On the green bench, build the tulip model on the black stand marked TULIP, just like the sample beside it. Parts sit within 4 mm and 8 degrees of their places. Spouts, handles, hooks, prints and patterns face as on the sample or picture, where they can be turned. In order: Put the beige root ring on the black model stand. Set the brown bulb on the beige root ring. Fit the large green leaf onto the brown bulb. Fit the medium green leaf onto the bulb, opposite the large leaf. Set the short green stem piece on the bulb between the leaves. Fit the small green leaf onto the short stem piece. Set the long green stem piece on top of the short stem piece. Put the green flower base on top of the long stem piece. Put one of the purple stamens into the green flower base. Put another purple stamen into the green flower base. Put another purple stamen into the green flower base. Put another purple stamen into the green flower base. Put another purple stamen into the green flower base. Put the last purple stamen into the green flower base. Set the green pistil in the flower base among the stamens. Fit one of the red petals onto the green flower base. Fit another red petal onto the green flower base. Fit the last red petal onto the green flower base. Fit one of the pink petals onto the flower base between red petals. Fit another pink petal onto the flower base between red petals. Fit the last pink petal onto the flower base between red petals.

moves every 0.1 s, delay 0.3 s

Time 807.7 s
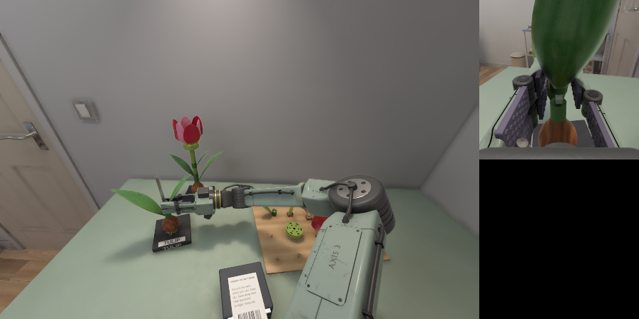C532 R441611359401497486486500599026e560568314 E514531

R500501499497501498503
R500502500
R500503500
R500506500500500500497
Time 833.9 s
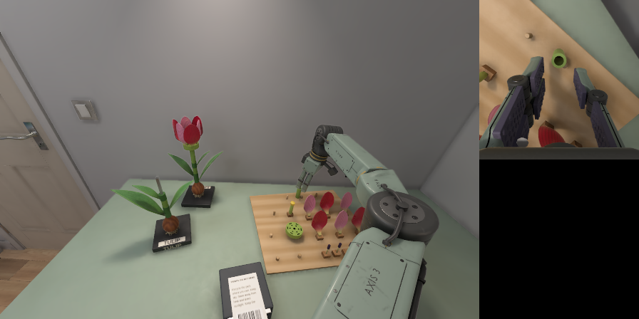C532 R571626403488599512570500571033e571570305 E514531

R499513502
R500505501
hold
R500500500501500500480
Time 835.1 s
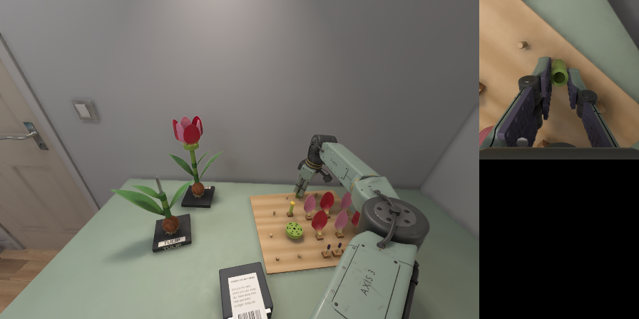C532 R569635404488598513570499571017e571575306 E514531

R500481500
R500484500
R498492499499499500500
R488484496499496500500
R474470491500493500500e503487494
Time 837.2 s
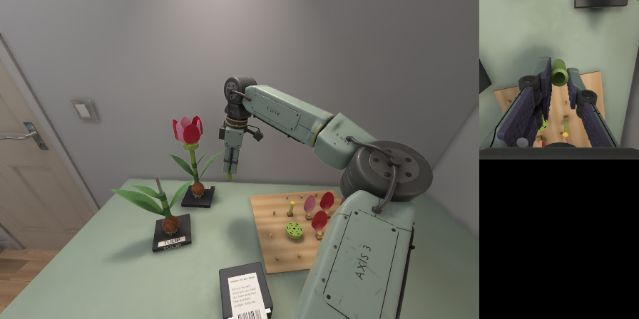C532 R487583376486599500505500600017e552544310 E514531

R439480479500488502500e461500519
R440484479500489502500
R446489481500491501500
R457495485500495501500
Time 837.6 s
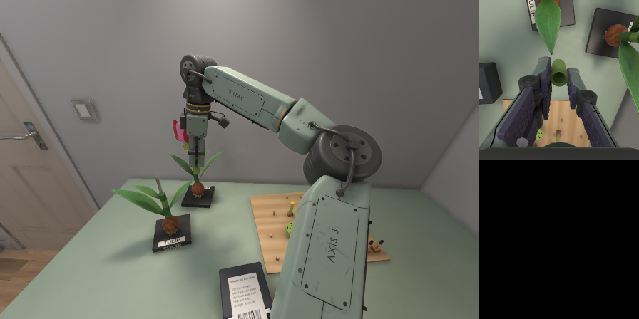C532 R465572368485599497486501599017e540543317 E514531

R475498492500498501500
hold
hold
R501500500
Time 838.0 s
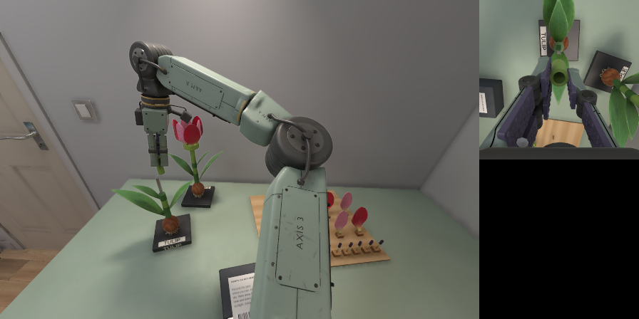C532 R440568359484599495473501596017e523540321 E514531

R500501499
R500505499501500500500
R499510499
R499511500501499500500
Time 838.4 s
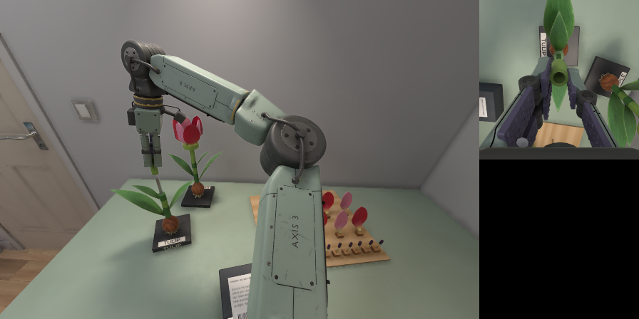C532 R440567359484599495473501596017e523540321 E514531

R500511500
R501518500
R500526500
R500531500
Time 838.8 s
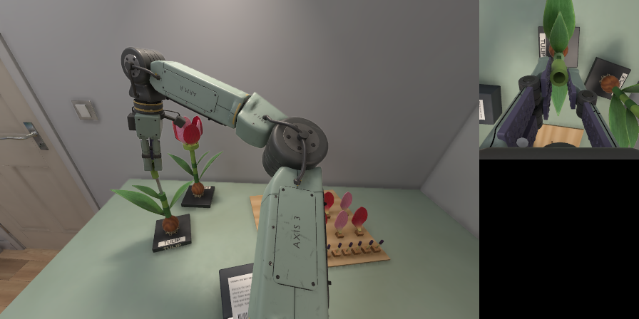C532 R439571359484599496473499596017e524541322 E514531

R500531500
R500523499500500501500
R499514499
R499506499
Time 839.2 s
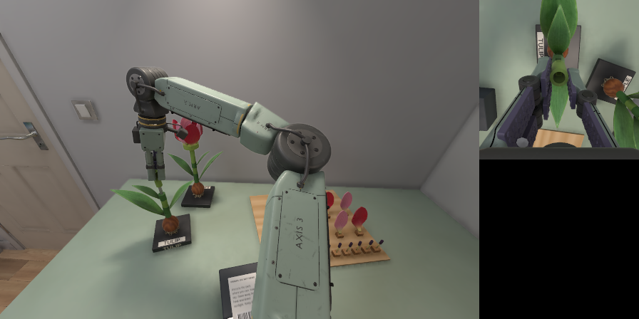C532 R440581359484599496473499596017e527545323 E514531

hold
hold
R499500499500500500512
hold
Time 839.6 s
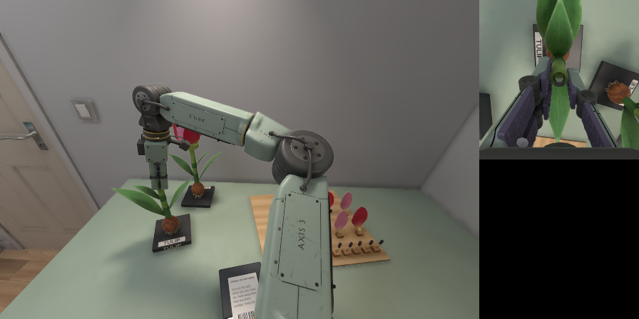C532 R440588359483599497473499596017e530548324 E514531

hold
hold
hold
hold
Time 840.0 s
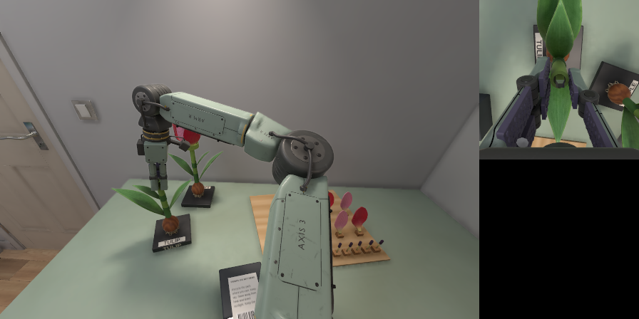C532 R439588359483599497473499596027e530548324 E514531

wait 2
R503485501e498497499
R505470501
R506464501
R508469501500500499540
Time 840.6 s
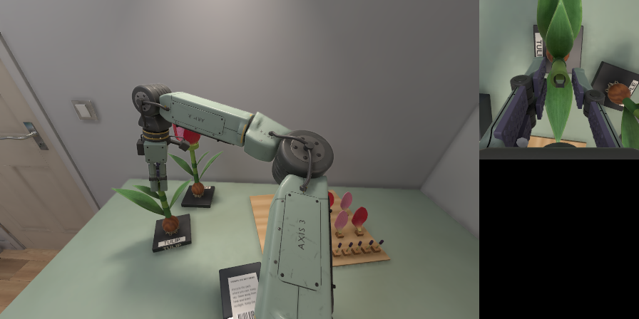C532 R439588359483599497473499596029e530548324 E514531

R522488500500500499540
R539507499500499499540
R555520498500499498540
R561524498501499497500e550516484
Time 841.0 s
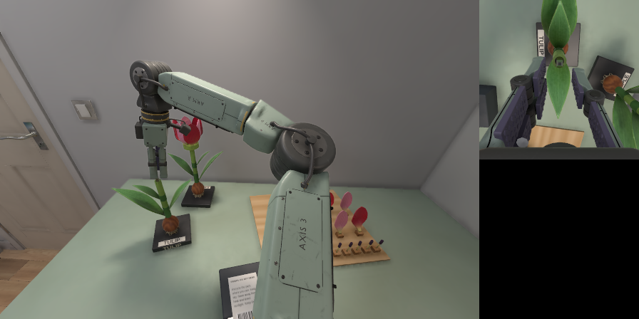C532 R443574359484599497473499596033e530543321 E514531

R561526497501499497500
R561528497500499496500
R561530497500498495500
R560532498501498495500
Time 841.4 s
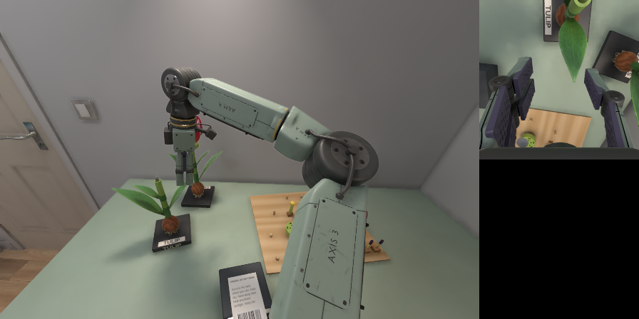C532 R463581359486599498472498596062e546547316 E514531

R559534498501498495500e536520474
R558535498501498494500e533521474
R559536498501498494500
R558535497502498494500
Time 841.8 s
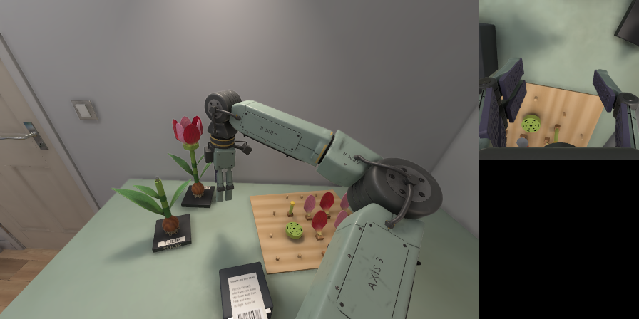C532 R489593357492600499469498595077e565554305 E514531

R558535497502498494500
R557535498501498494500
R557536498501498494500
R556535497501498494500
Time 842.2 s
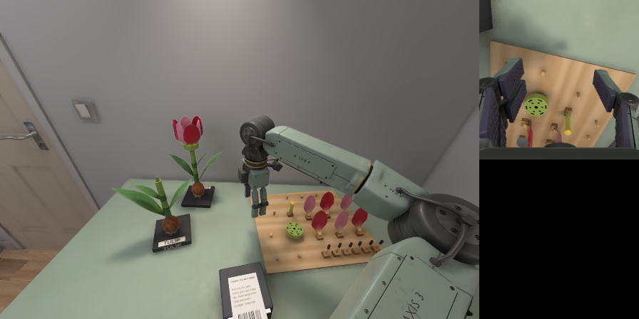C532 R514609356500600501466499594077e578563293 E514531

R549530498502498494500e513515476
R538523499501499495500
R520512499
R507503500
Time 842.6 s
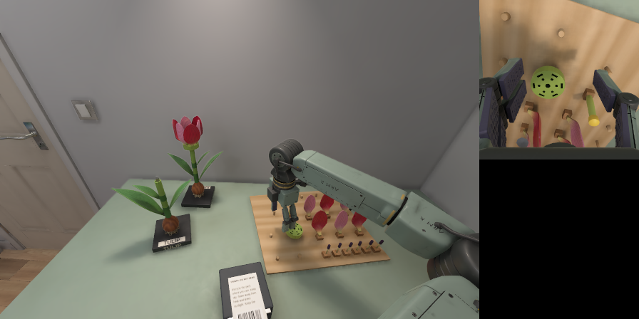C532 R538624355507600503463500593077e587570280 E514531

R500500500
hold
R500502500
R500511502501499500500
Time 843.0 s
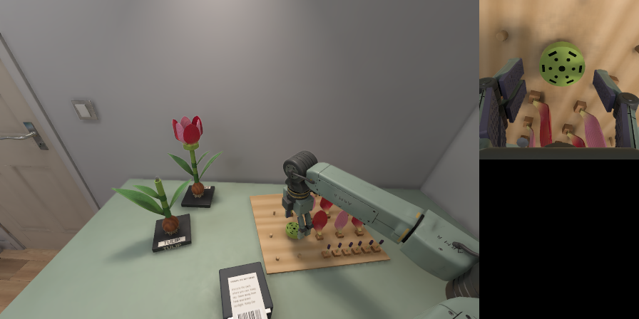C532 R549630355512599504462500593077e589573275 E514531

R500520504
R501521503
R501515501501500500500
R501508500
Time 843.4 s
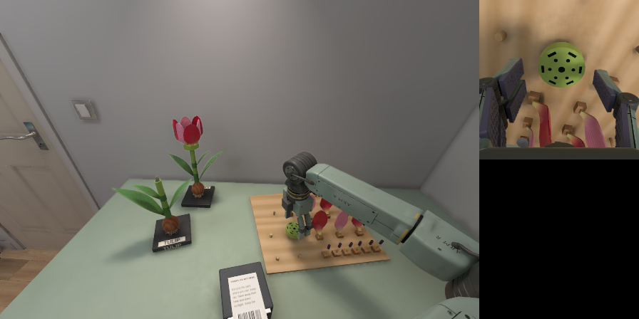C532 R549632355512599505462500592077e589574275 E514531

hold
hold
R500499500500500500476
hold
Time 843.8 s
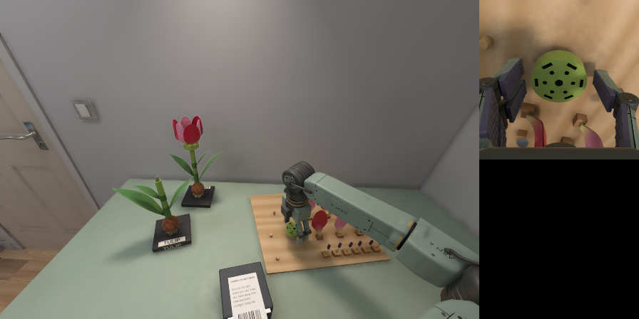C532 R549639356512599506462499592077e590577275 E514531

R500500500
hold
hold
hold
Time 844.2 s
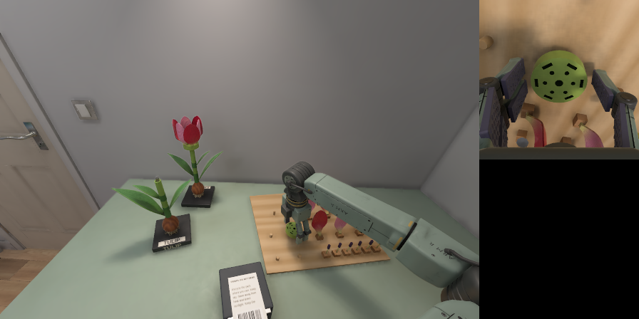C532 R549639356512599506462499592067e590577275 E514531

hold
R500500500500500500494
hold
hold
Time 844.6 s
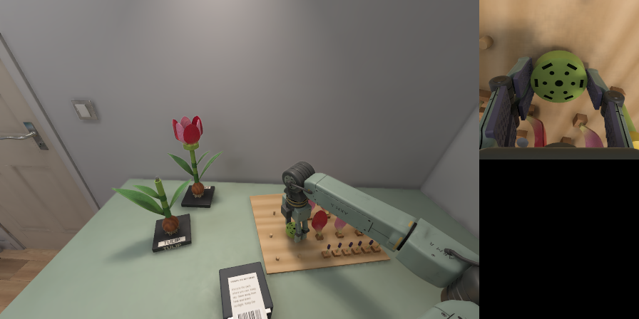C532 R549639356512599506462499592057e590577275 E514531

hold
hold
R500487501
R500476501
R499481500
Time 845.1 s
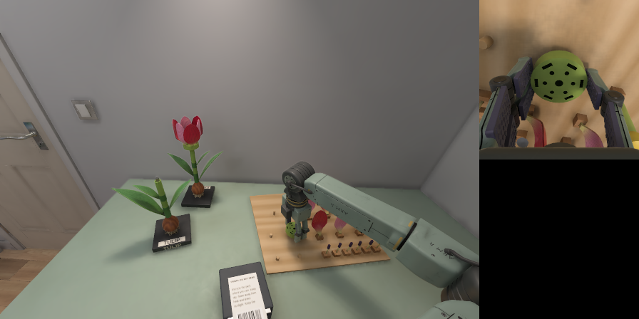C532 R549639356512599506462499592057e590577275 E514531

R498491500
R489485501499496500500
R478470501499491500500
R463462501499486500500
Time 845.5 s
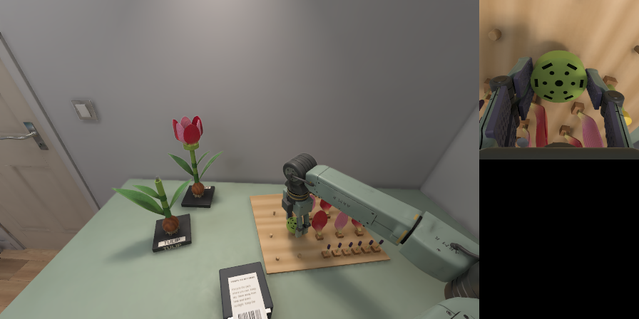C532 R549632356512599506462499592057e589574275 E514531

R453464501499482501500
R446465501499480501500e483485528
R445467501499480501500e481488530
R444467501499479501500
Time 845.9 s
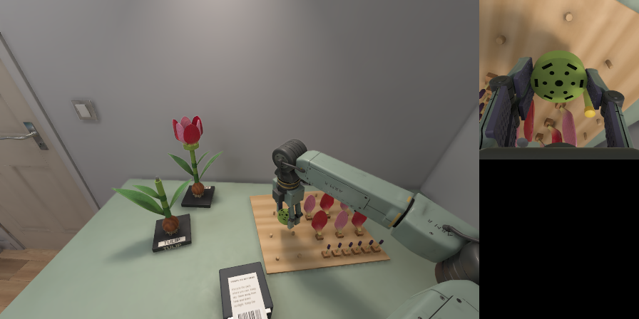C532 R537620357511599507448500585057e587568280 E514531

R444468502499479501500
R445468501499479501500
R446468501500479501500
R445468502500480500500
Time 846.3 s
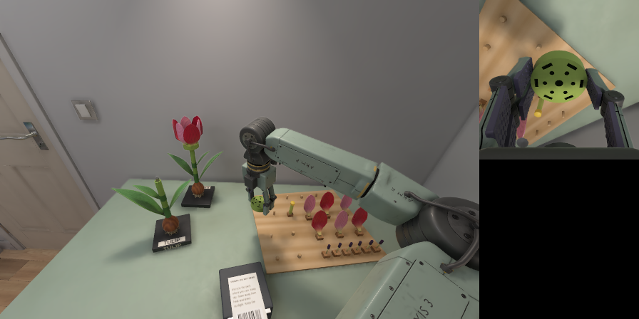C532 R514605357508599508424500565057e578561292 E514531

R443467502500479500500
R444468501500479501500e460487527
R445470501501480501500e459489525
R443471501501481501500
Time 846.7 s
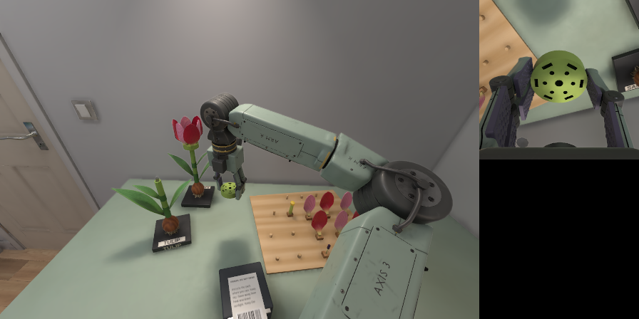C532 R490591358505599509408501539057e564553305 E514531

R442473501501482500500
R441477502501483500500
R442483502501485500500
R449490501501489501500
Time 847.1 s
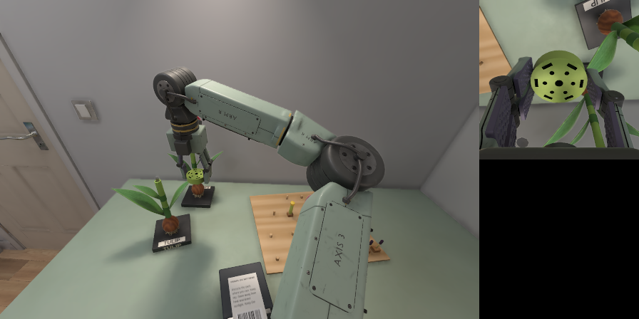C532 R465578358501599510401500510057e546547316 E514531

R458495501501493501500
R476498501
R493500500501499500500
hold
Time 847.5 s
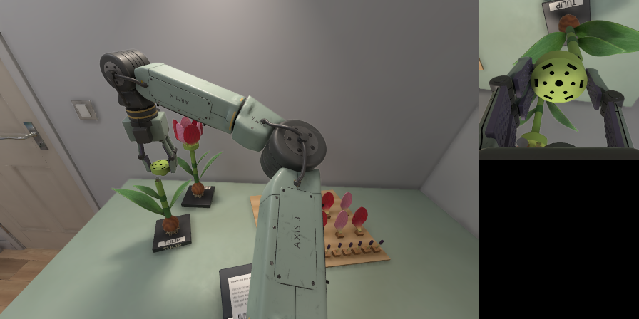C532 R442572358499599511400501490057e524543322 E514531

R501500500
R500501500
R500505500500500501500
R500510499501500502500
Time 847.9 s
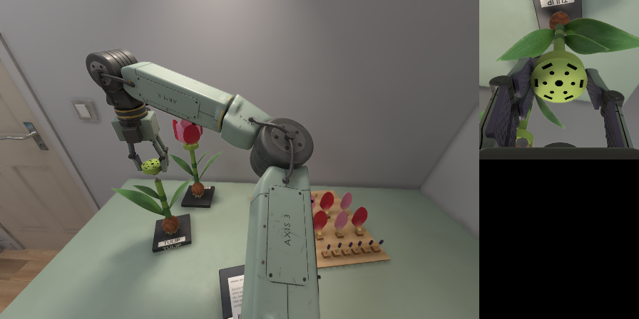C532 R438571358499599512401500488057e519542323 E514531

R500511499
R500510500
R500510500e502507503
R500510500e502508503
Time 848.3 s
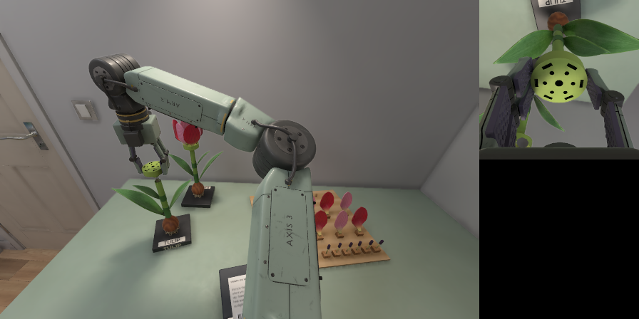C532 R438574358497599513401499488057e520543323 E514531

R500506500
R500502500
hold
hold
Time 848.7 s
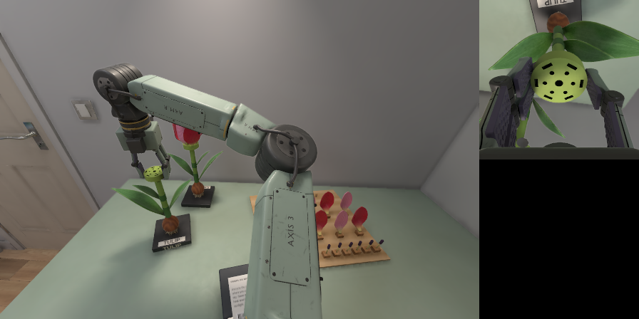C532 R438578358497599513401499488057e522545324 E514531

R500500500500500500512
hold
hold
hold
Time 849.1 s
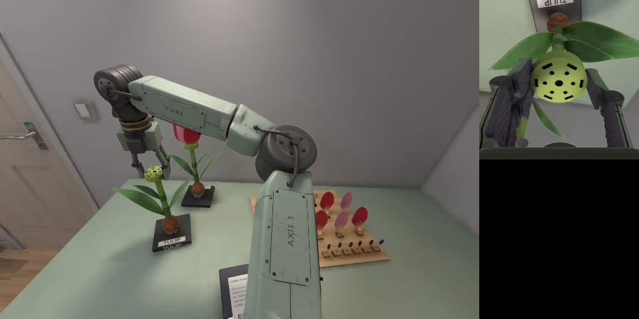C532 R438578358497599513401499488057e522546325 E514531

hold
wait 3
R500483498
R503468495
R518468492
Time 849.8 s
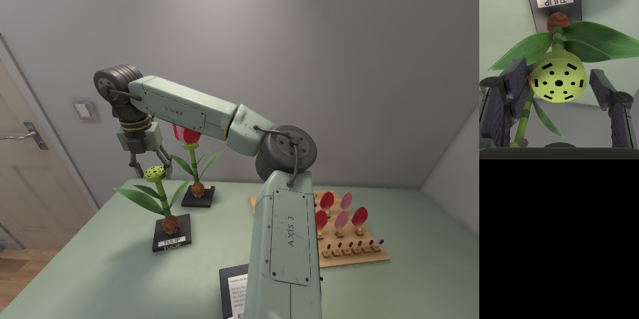C532 R438578358497599513401499488069e522546325 E514531

R535479491500500500460
R552496491500500500460
R560510490500499499460e556514487
R563520489499498499460
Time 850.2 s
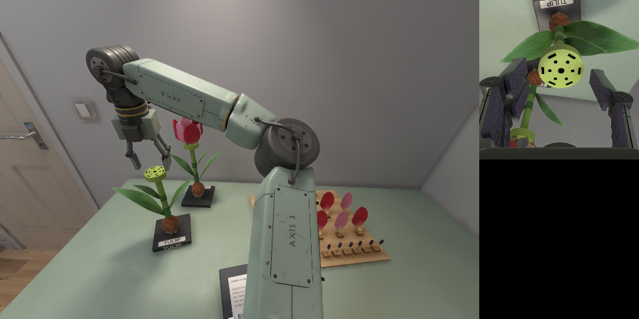C532 R441568356497599513401499488069e523541322 E514531

R563526489499498499460
R562528489499498499500e556522473
R560528489499497499500e553514464
R561530489499497498500e551510456
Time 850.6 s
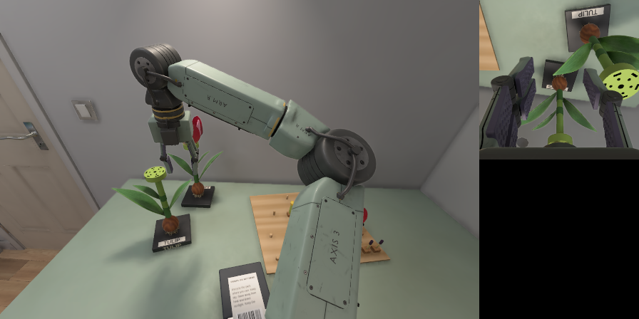C532 R465571352497599514401499487051e545546316 E514531

R561530489e547510452
R560529489500498499500e542518453
R561529489500498499500e538513446
R560529489499498499500e532515447
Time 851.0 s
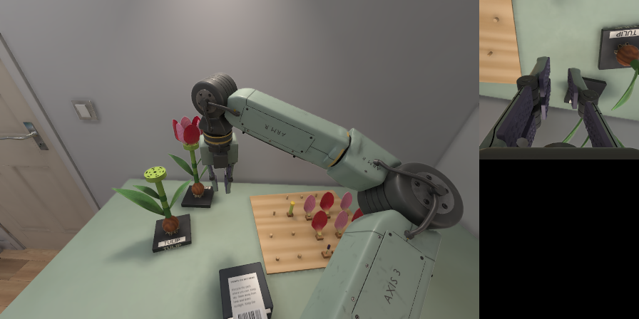C532 R491583347498599513401500483019e568553301 E514531

R559528489499498499500e527519450
R560529489499497499500e522513446
R560528489500497499500e517514448
R560528489500498498500
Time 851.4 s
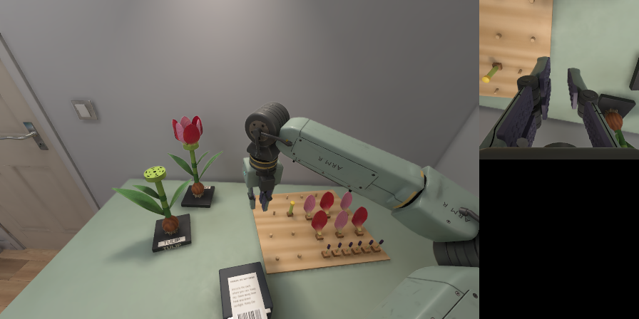C532 R517595343498599514402501480019e584559279 E514531

R559529489500498499500
R559528490500498499500
R558527490500498499500
R551524491
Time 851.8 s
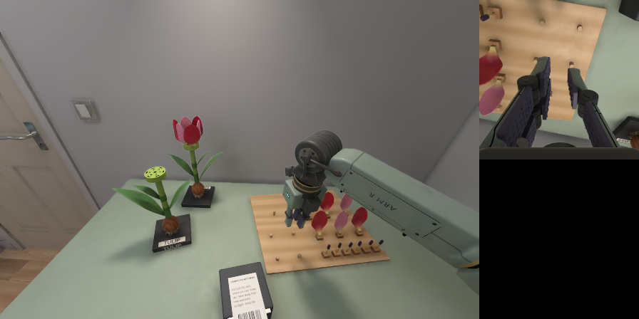C532 R543608338499599513403502477019e593568257 E514531

R540519493500499498500
R522510496
R507503499
hold
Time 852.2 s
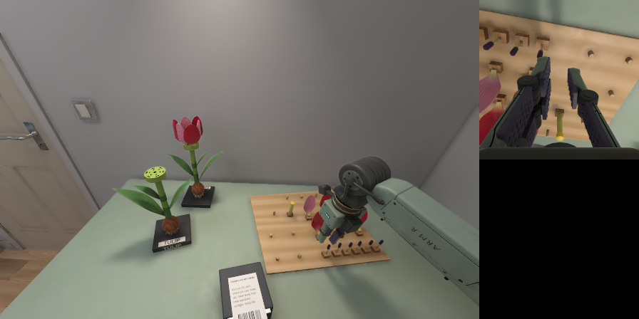C532 R569620333499599513404502474019e595580240 E514531

hold
hold
R500500500
R499506501
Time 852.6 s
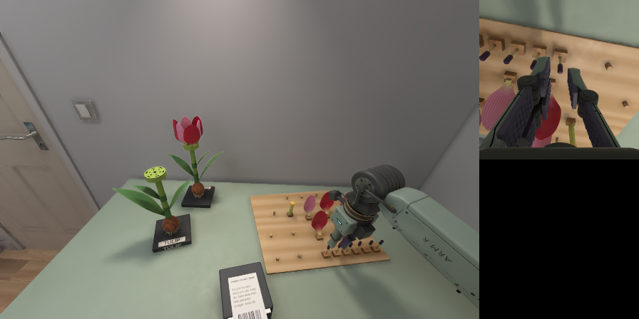C532 R572622332500599513404504473019e595580239 E514531

R498517504500499501500
R498522505
R500519504
R500512502
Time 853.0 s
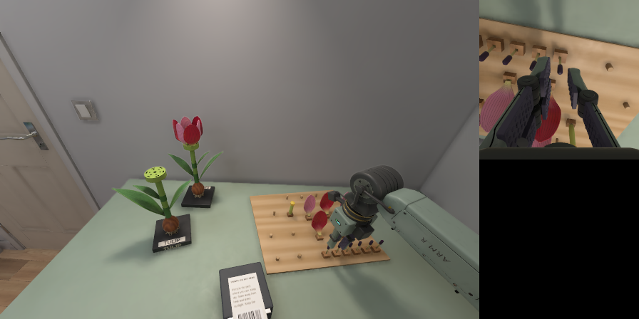C532 R572624333500599513404504473019e595581239 E514531

R500505501
hold
hold
R499500500501500500487
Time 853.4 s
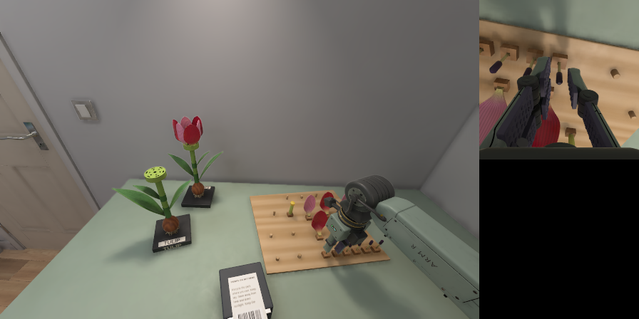C532 R572631334499599513404503472019e595585240 E514531

hold
hold
hold
hold
hold
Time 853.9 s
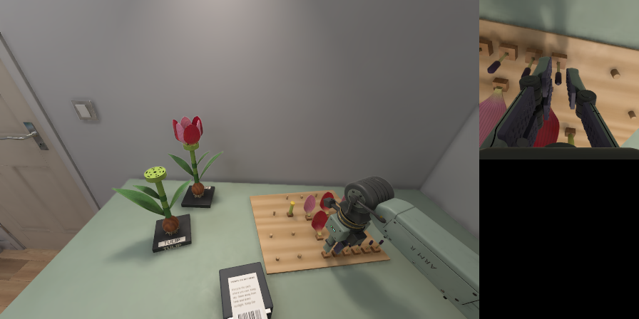C532 R572631334499599514404503472013e595585239 E514531

hold
hold
R500488500
R500478500
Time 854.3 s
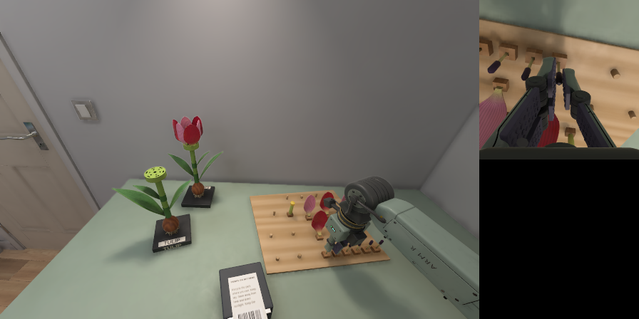C532 R572631334499599514404503472007e595585239 E514531

R499482500
R497491501
R489484502499498500500
R477471504499495500500
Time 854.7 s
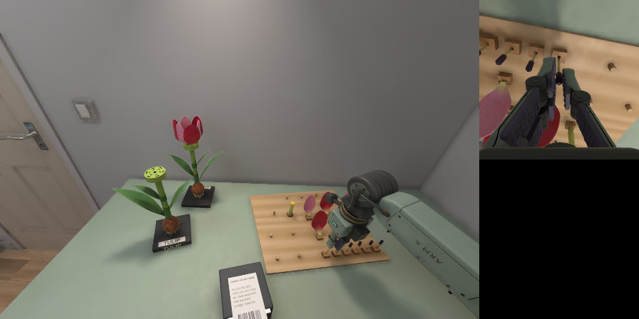C532 R572625334499599514404503472007e595583240 E514531

R463464507500493500500e499482522
R451464509500491501500e497481531
R447467509499489501500
R445468509499489501500
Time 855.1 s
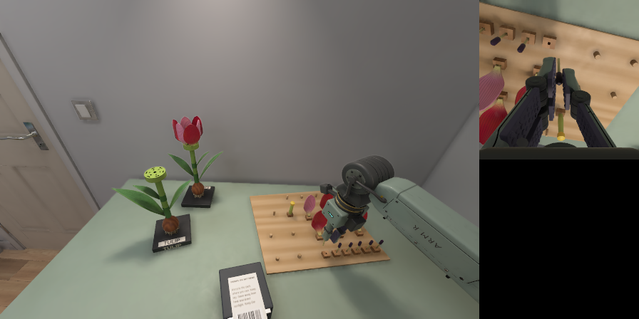C532 R562614336499599514406503466007e595576246 E514531

R444468510500489501500
R443469510500489501500
R443468510500489501500
R445469510500489501500
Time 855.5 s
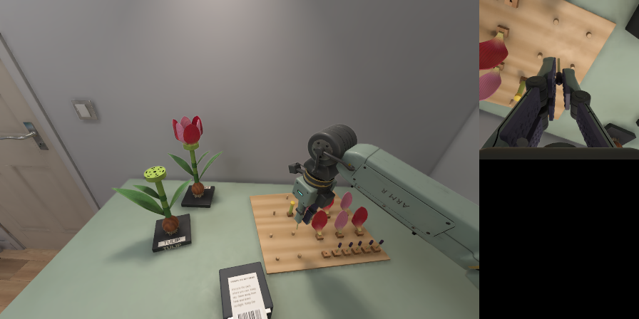C532 R542601339496599513411502454007e593568258 E514531

R445469510501489502500
R443469510501489502500
R444469510500489501500
R445469510500489501500
